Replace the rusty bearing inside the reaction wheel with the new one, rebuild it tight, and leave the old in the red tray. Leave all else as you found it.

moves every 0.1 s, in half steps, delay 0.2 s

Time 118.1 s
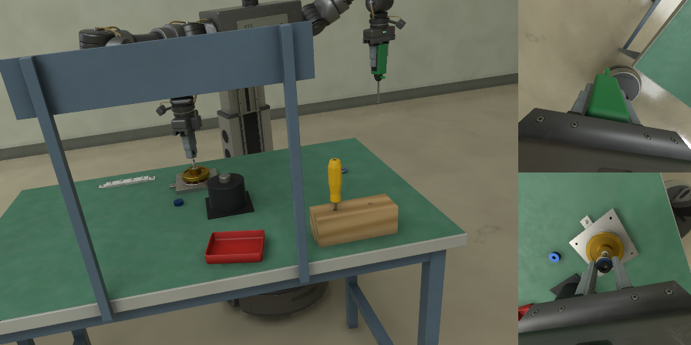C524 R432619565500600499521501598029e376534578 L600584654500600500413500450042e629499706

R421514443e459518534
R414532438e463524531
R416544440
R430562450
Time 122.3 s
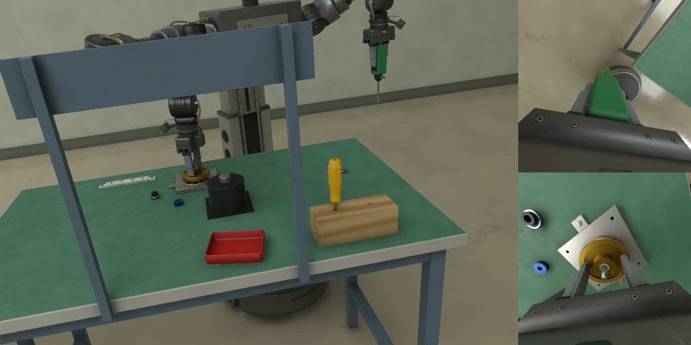C524 R434635566500600500521500598044e380540575 L599584654500600500413500450042e629499706

hold
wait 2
R498482502
R498464502
R500442500
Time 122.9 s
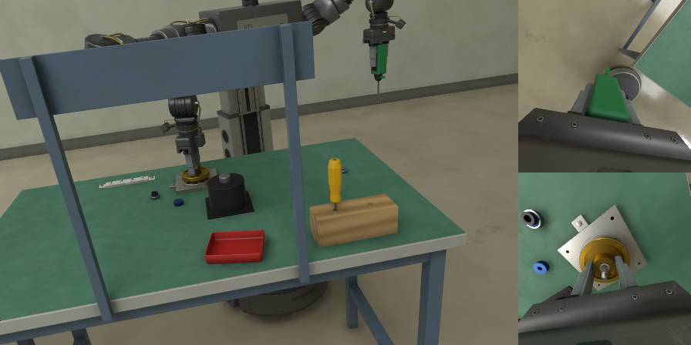C524 R434635566500600500521500598038e380539575 L600584654500600500413500450042e629499706

R500424500
R500422498
R494434489e490466512
R475458464e486478515
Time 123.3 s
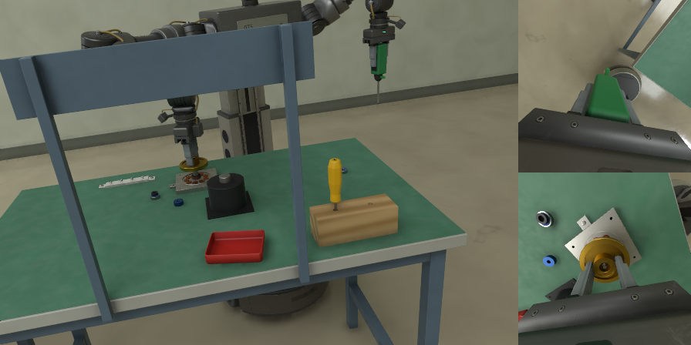C524 R433622566500600500521500598038e377534577 L599584654500600500413500450042e629499706

R456478435e479492518
R442498417e479504516
R437508408
R436514406
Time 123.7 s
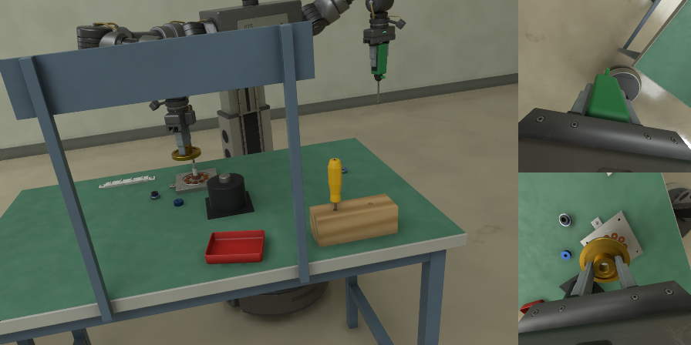C524 R427615557500600500521500598038e374532581 L600584654500600500413500450042e629499706

R438516408
R439524411
R442534413
R445550419
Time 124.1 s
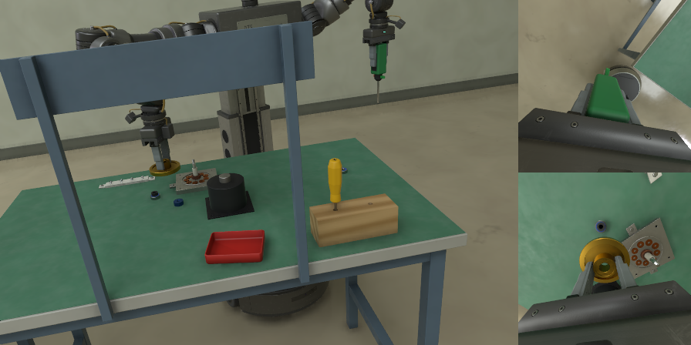C524 R414619537500600501521499598038e375534579 L599584654500600500413500450042e629499706

R453564429
R467572451
R483570473
R494552491
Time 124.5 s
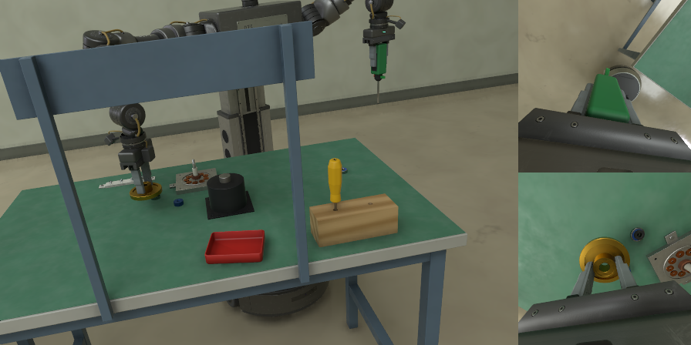C524 R403631522500600500521499598038e382539573 L599584653500600500413500450042e629499706

R500530500
hold
R500504502500500500518
hold
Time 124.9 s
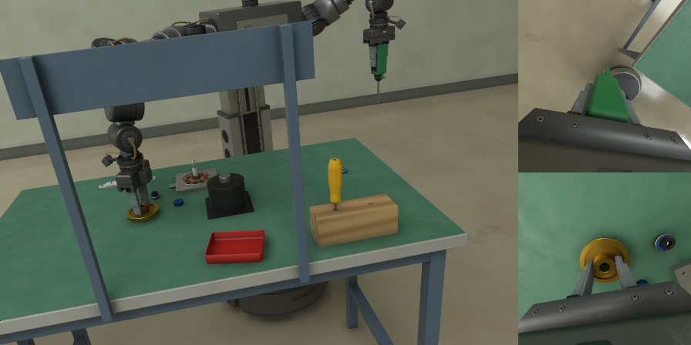C524 R402641519500600500521500598038e385543572 L599584653500600500413500450042e629499706

hold
hold
hold
hold
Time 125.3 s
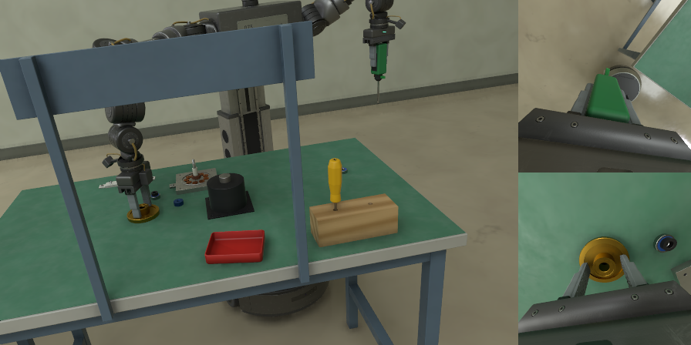C524 R402641519500600500521500598056e385543571 L600584654500600500413500450042e629499706

R500474500
R503448504500502500492
R511428516500514500500
R521422535500526500500
R535432557500532500500
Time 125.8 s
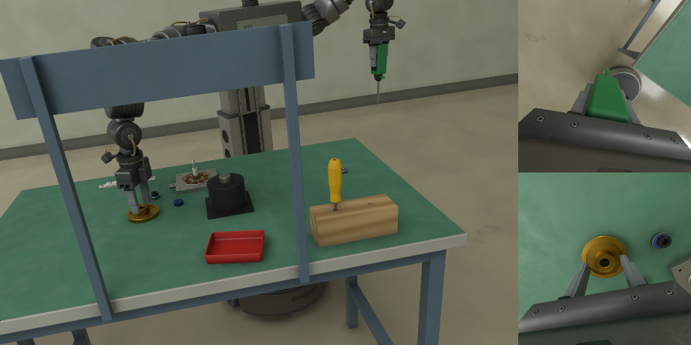C524 R402634520500600500523500597050e382540573 L600584654500600500413500450042e629499706

R548448573500534500500
R553464582502534500500e470488524
R558474587502536500500e482486515
R561484589502536500500e488490510
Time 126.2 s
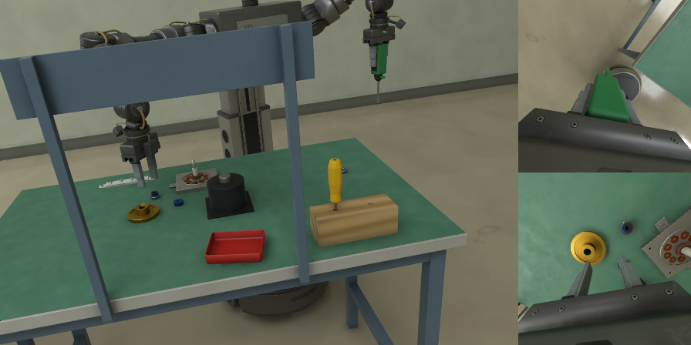C524 R410621532500600499544501590048e374536579 L599584654500600500413500450042e629499706

R562488592502536500500
R560492593502536500500
R559498589502534498500
R553508580502532498500
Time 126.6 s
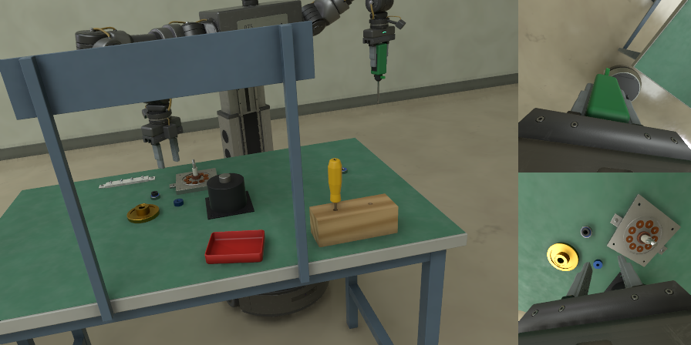C524 R423618550500600499566501576048e373535580 L600584654500600500413500450042e629499706

R545522567502528500500
R528542542502518500500
R511562518
R501576504
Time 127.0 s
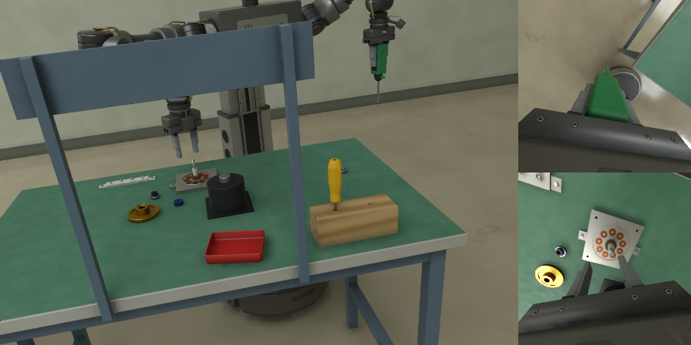C524 R433620565500600499580501560048e377536577 L600584654500600500413500450042e629499706

R498578500
R498562500
R500542500
R502518500
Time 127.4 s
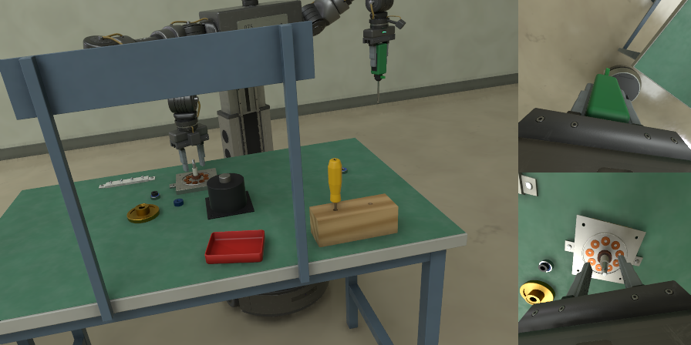C524 R433636566500600500581500559048e380543575 L599584654500600500413500450042e629499706

R500506502
hold
R498500500500502500471
hold
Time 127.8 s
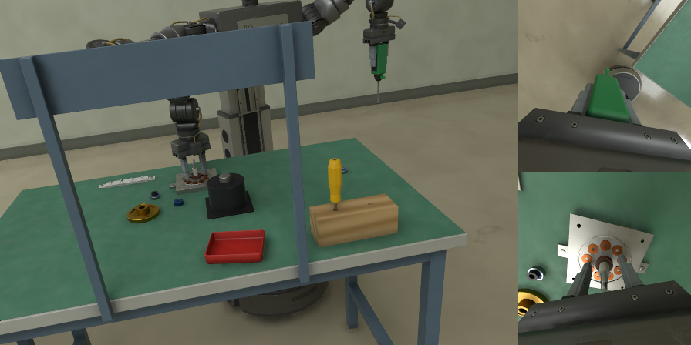C524 R434639566500600500581500559048e380544575 L600584654500600500413500450042e629499706

R500498500500500500500
hold
hold
hold
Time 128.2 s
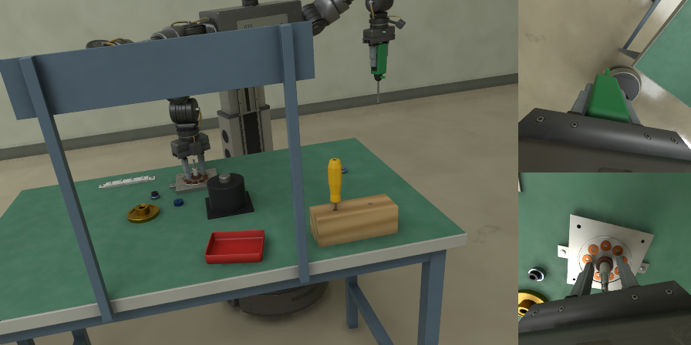C524 R434639566500600500581500558030e380544575 L600584654500600500413500450042e629499706

hold
hold
R500496500500454500500e500494500
R500492500500408500500
R500490500500388500500
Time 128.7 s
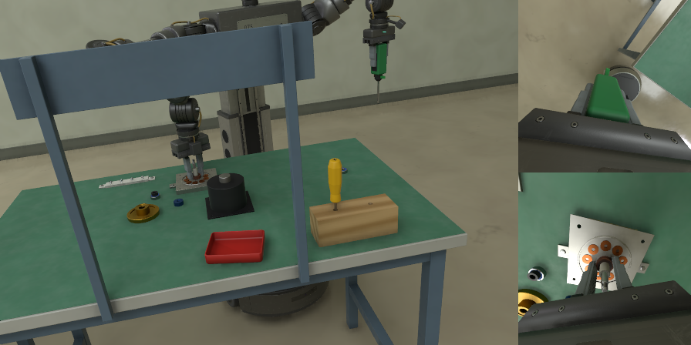C524 R434639566500600500574500568029e380543575 L599584654500600500413500450042e629499706

R500488502500386500500e500490500
R500488502500384500500e500490500
R500488502500384500500e498492500
R500488502500384500500e500492500
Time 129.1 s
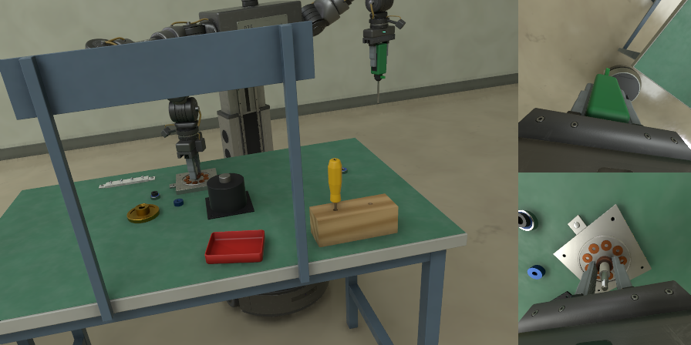C524 R434639566500600500501500600029e380542575 L599584653500600500413500450042e629499706

R500488502498386500500e500490500
R500488502500384500500e500492500
R500488502500386500500e496498503
R500488502500388500500e498492500
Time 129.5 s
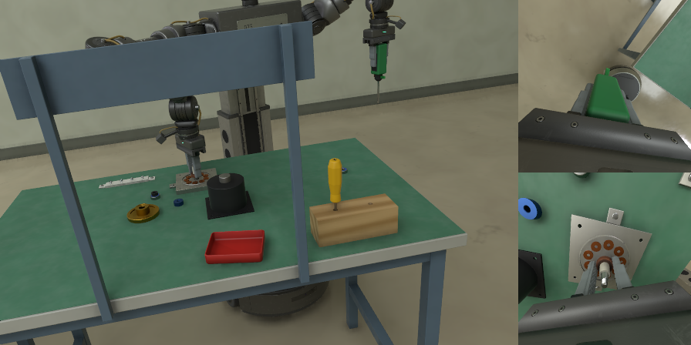C524 R434638566500600500426500567029e380541575 L599584653500600500413500450042e629499705

R500488502500384500500
R501490504500386500500
R501490504500384500500
R498490502500384500500
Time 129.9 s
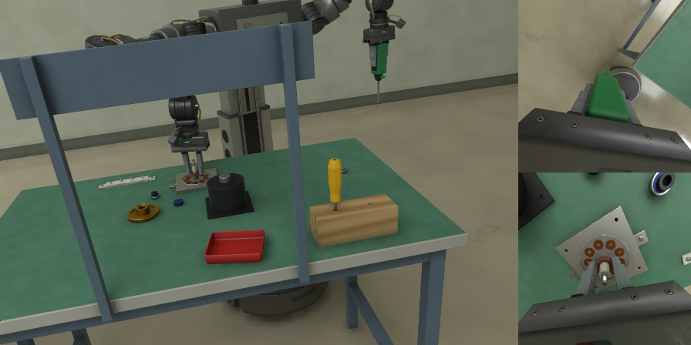C524 R434636566500600500400500492029e380541574 L599584653500600500413500450042e629498705

R498490502500384500500e498494502
R499490504500386500500e496490503
R499490504500384500500e498490500
R498488502500386500500e498494502
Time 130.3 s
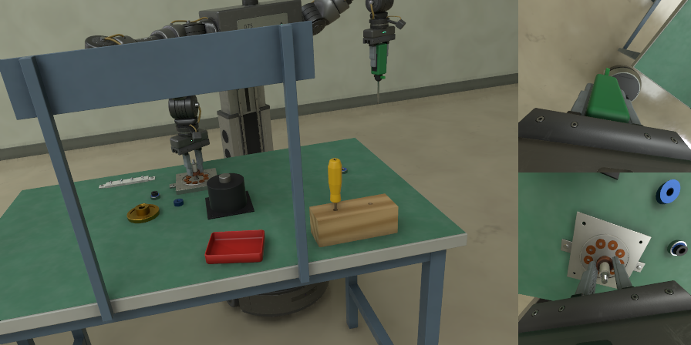C524 R434636566500600500439500421029e380540575 L600584654500600500413500450042e629499706

R498488502500384500500e502490500
R498490502500384500500
R498490502500386500500
R498490502498386500500
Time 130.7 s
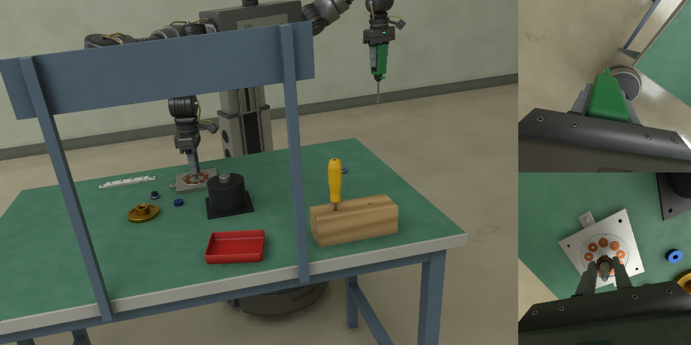C524 R434635566500600500518500402029e380539575 L600584653500600500413500450042e629498705

R498490502498392500500
R498492500500432500500
hold
R498494500500496502500
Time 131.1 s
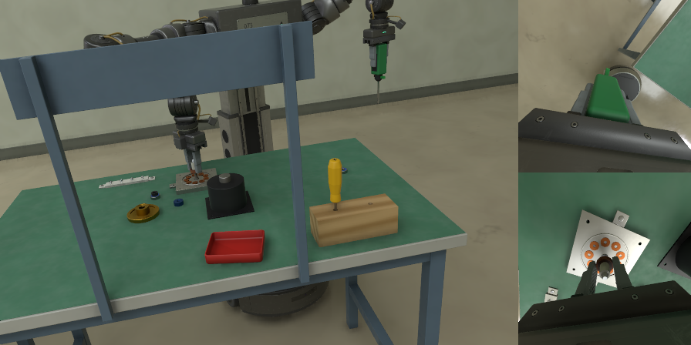C524 R434634566501600500577499436029e379539575 L600584653500600500413500450042e629498705

hold
hold
R498490500498546500500
R498484500498594500500
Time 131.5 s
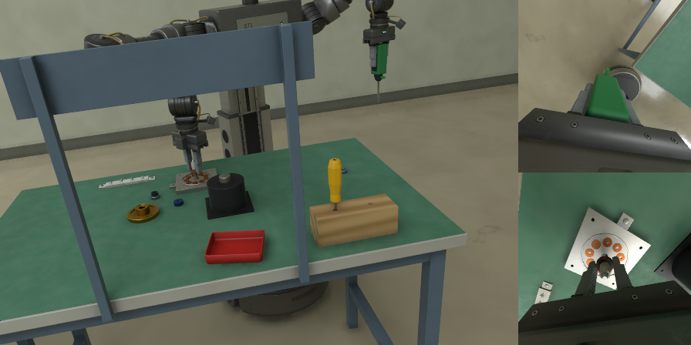C524 R434634566500600500578500438029e380539575 L600584654500600500413500450042e629498705

R498482500500616500500
R498480502500616500500e498488502
R498480502500618500500
R498480502500616500500
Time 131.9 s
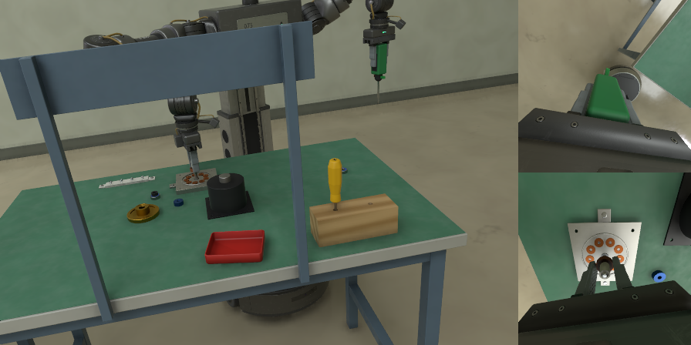C524 R434632566500600500517500401029e379539575 L600584653500600500413500450042e629498705

R498480502500616500500
R498480502500618500500
R498480502500618502500e500488500
R498480502500618502500
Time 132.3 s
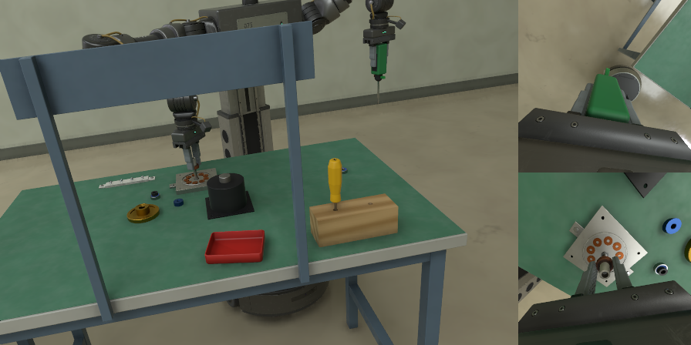C524 R434630566501600500439501420029e378539576 L599584653500600500413500450042e630498705

R498472502500618502500
R499472504500618500500
R499478504500616500500
R499484504500606500500e498492502
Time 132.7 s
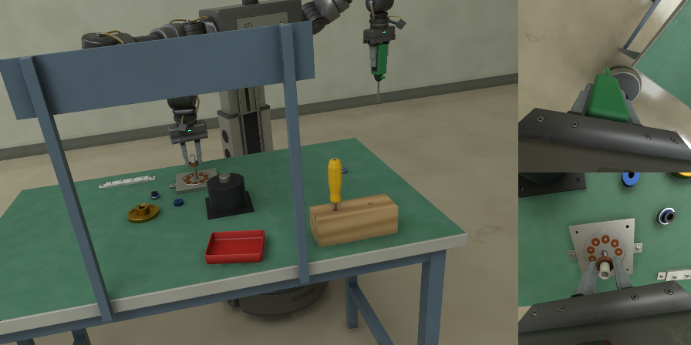C524 R434627566500600500400500493029e378538576 L600584653500600500413500450042e630498705

R500492502500570500500
hold
hold
hold
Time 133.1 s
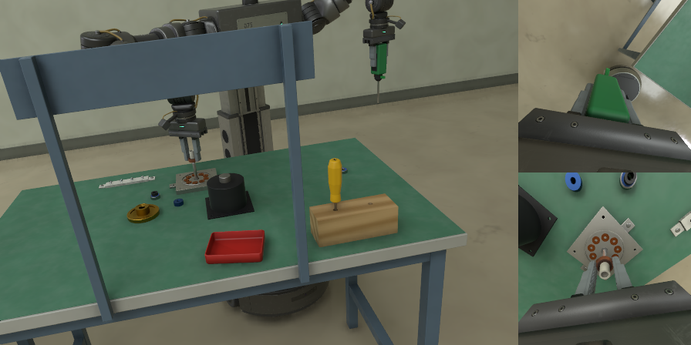C524 R434625566500600500410501543029e377537577 L600584654500600500413500450042e630498705

R498478500
R494456501e492474510
R476454500e478474522
R451478499
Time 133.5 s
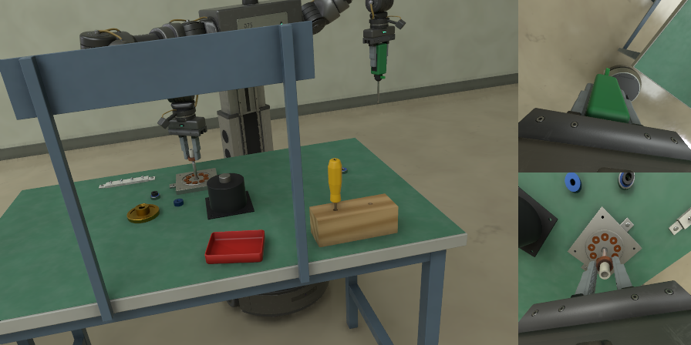C524 R433621566501600500409501542029e377534578 L599584654500600500413500450042e629498705

R420500496
R399516492
R391530493
R395542495
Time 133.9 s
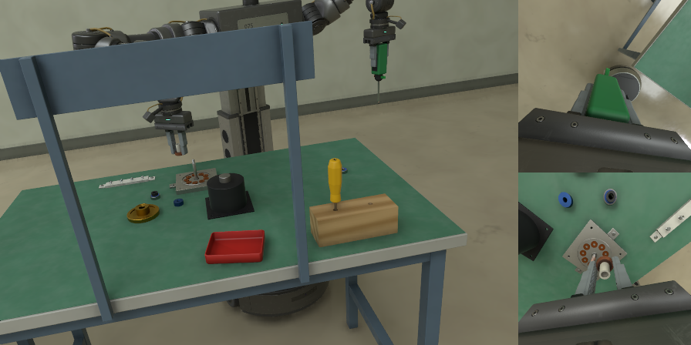C524 R419619565501600500409501542029e364538588 L600584654500600500413500450042e629498705

R410558496
R426574495
R451580497
R473576497
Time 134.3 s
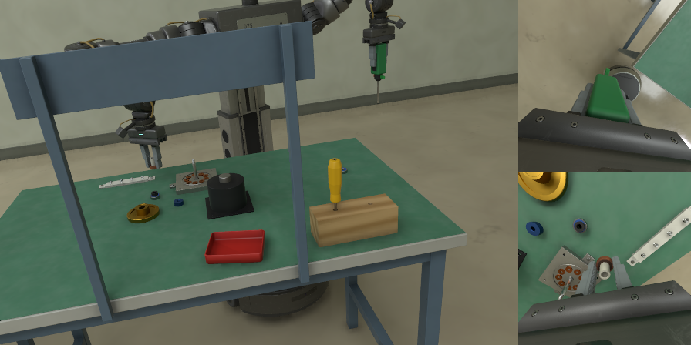C524 R399631564501600500409501542029e355546601 L599584654500600500413500450042e629498705

R491554497
R498532500
R500514502
R500504502500502500519
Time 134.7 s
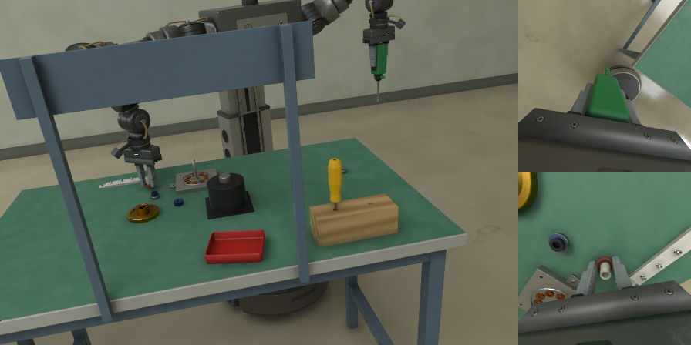C524 R396643564500600500409500542029e355547600 L599584654500600500413500450042e629498705

hold
R500500500500500500500
hold
hold
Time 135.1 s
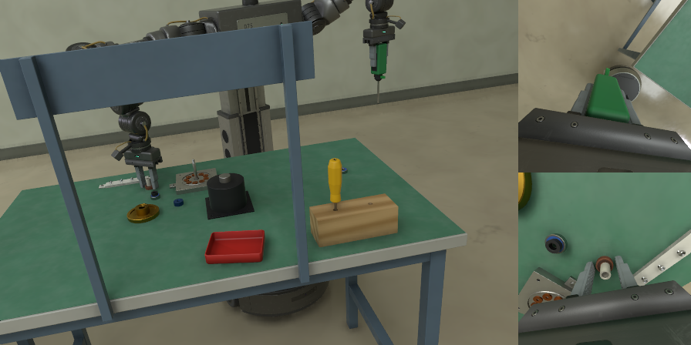C524 R396644564500600500410500543048e355547600 L599584654500600500413500450042e629498705

hold
R500474500
R502446500
R510426500
R523420502
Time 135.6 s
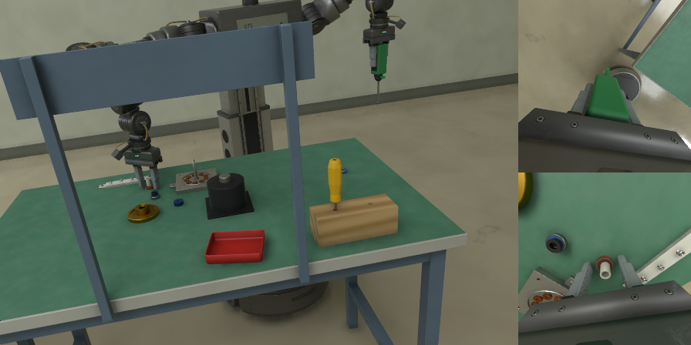C524 R396640564500600500410500543048e354547601 L600584654500600500413500450042e629498705

R551430499
R579446498
R599464496e556460429
R605476497e567454423
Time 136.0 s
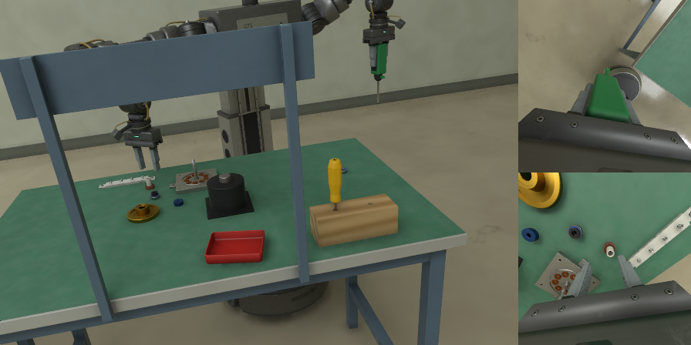C524 R403626564500600499410501543048e357544597 L599584654500600500413500450042e629498705

R608486499
R608492501
R609494498
R609498498
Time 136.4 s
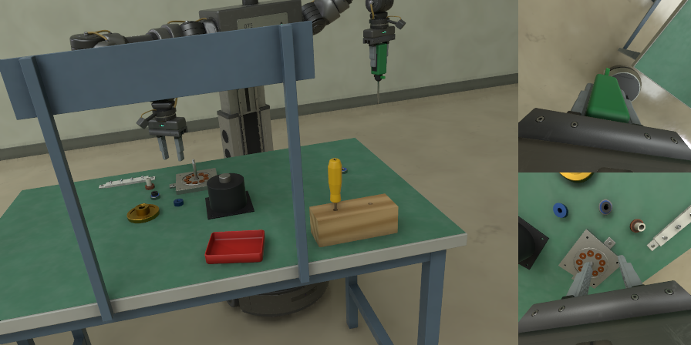C524 R425621563500600500410500543048e373535580 L600584654500600500413500450042e629498705

R609502498
R609504498e604484447
R609504496e608486454
R605504497e611490464
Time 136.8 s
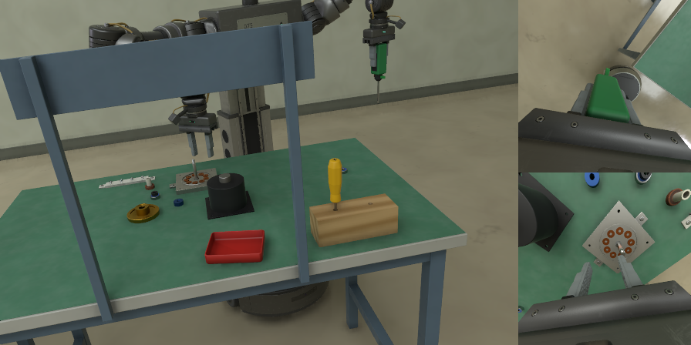C524 R448621563500600500410500543048e395531567 L600584654500600500413500450042e629498705

R606506499
R608508499
R608508499
R607508497
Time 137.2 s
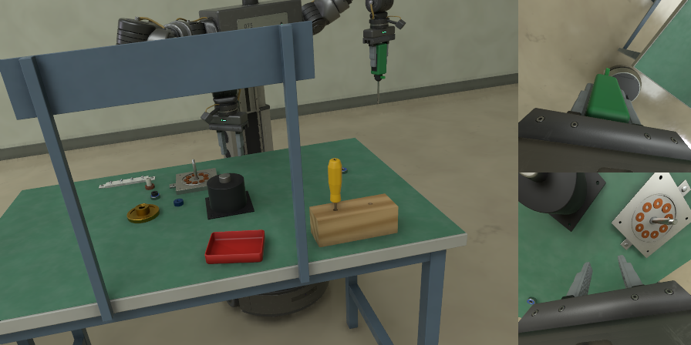C524 R471622562500600500410500543048e419530560 L600584654500600500413500450042e629498705

R607510497
R608510499e608504503
R606510499
R605510497
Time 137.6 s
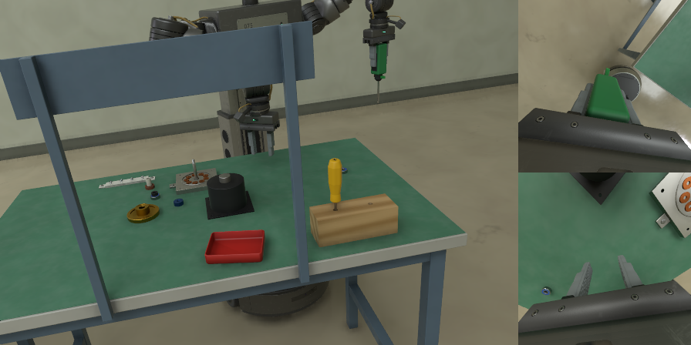C524 R494625562500600500410500543048e442532559 L600584654500600500413500450042e629498705

R608514499
R607514497
R605516497
R608518499
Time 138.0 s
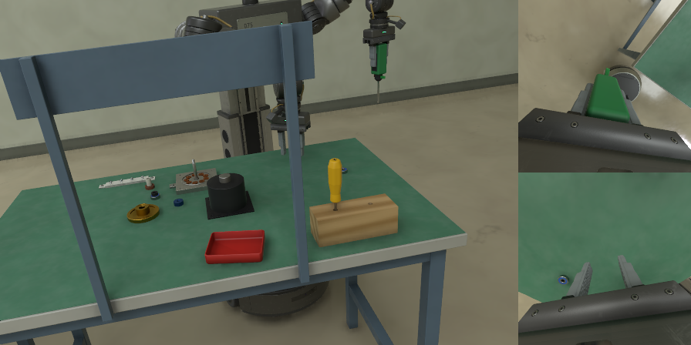C524 R517627561500600500410500543048e464535563 L600584654500600500413500450042e630498705

R606520499
R601524498
R581526498
R555528498
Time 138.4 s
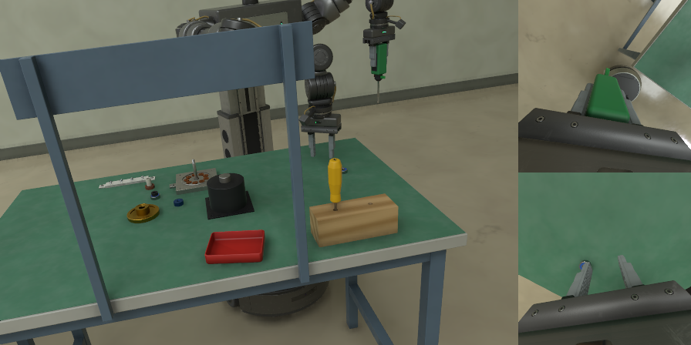C524 R539631561500600501410500543048e486540574 L600584654500600500413500450042e630498705

R526518497
hold
hold
hold
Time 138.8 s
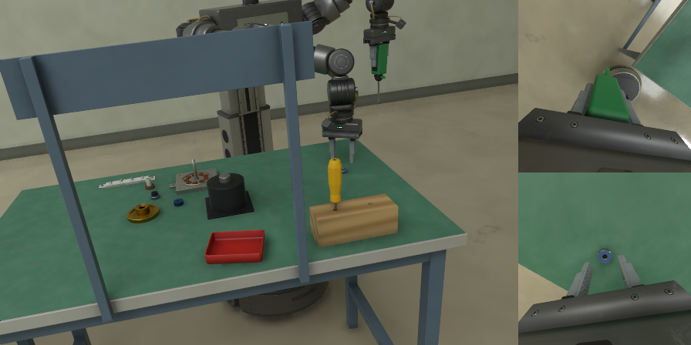C524 R550636561500600500410500543048e495545580 L600584654500600500413500450042e630498705

hold
hold
R498518502
R496536503
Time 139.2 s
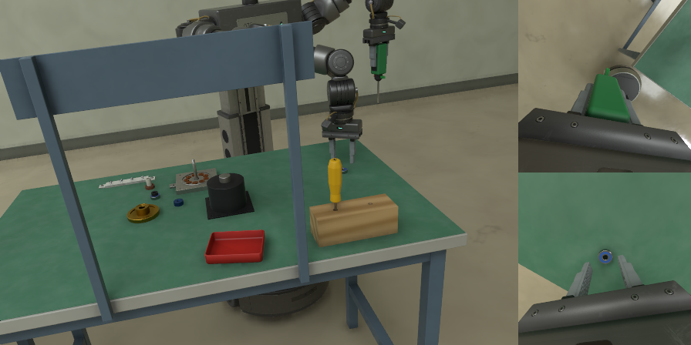C524 R549636560500600500410500543048e495545580 L600584654500600500413500450042e630498705

R496542503
R498534500
R500520500
hold
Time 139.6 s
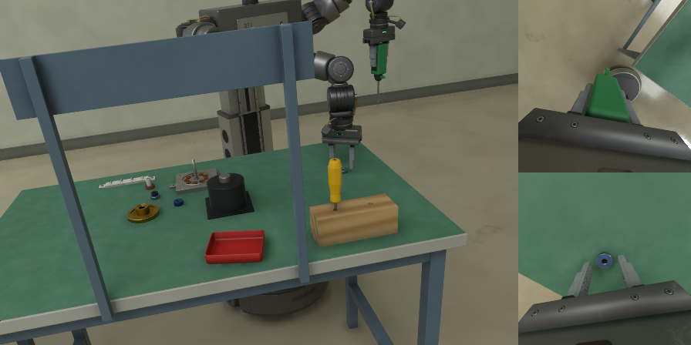C524 R549642561500600500410500543048e496550581 L600584654500600500413500450042e630498705

hold
R498498500500500500471
hold
R500500500
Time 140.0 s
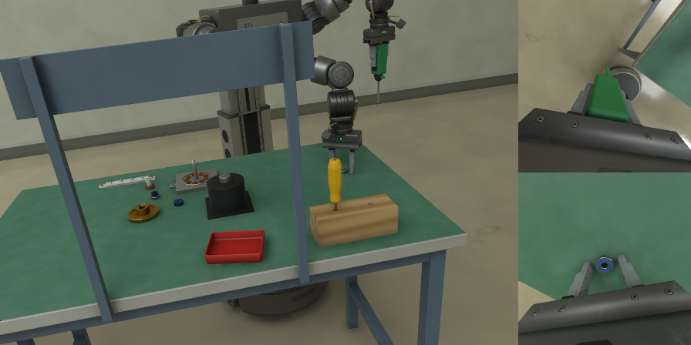C524 R549644561500600500410500543048e496550581 L600584654500600500413500450042e630498705

R500500500
hold
hold
R496474501500506500500
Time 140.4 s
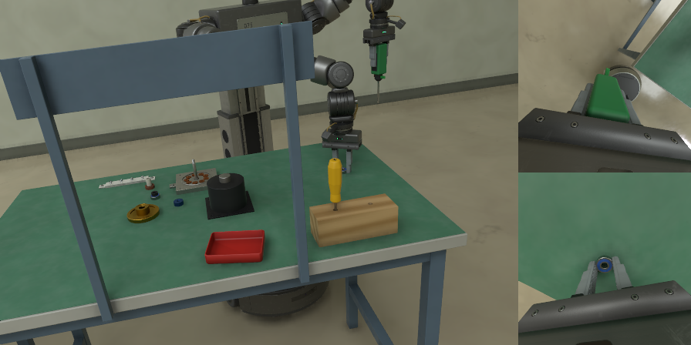C524 R549644561500600500410500543028e496551581 L600584654500600500413500450042e630498705

R488448500500516500500e482458477
R462432501500532500500e447446457
R432432504500546500500e418446442
R411440504500552500500e401446439
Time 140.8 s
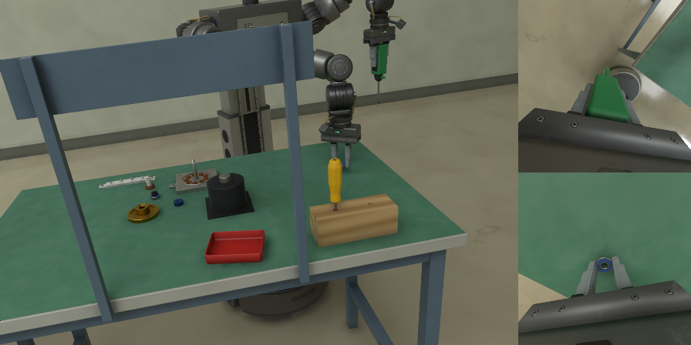C524 R546636561500600500415500553028e491544577 L600584654500600500413500450042e629498705

R397454504502554500500e397442448
R389466506502554502500e394458454
R389472506502554502500e394464462
R387478506502554500500e395468470
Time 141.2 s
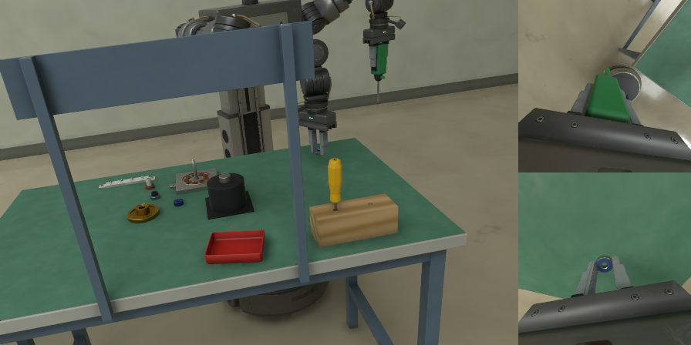C524 R526625562500600499441501581028e469533565 L599584654500600500413500450042e629498705

R385482507502554500500e390476475
R385486507502554502500e393490481
R387488504500554502500e394498487
R387490504500554502500e391494493
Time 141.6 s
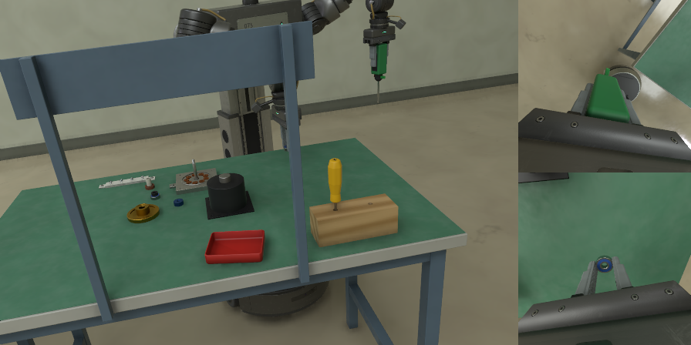C524 R503621563501600500477500597028e446528560 L600584654500600500413500450042e630498705

R387490506500554500500e393480503
R389490506500554500500e396476511
R387490506502556500500
R387492506502556500500
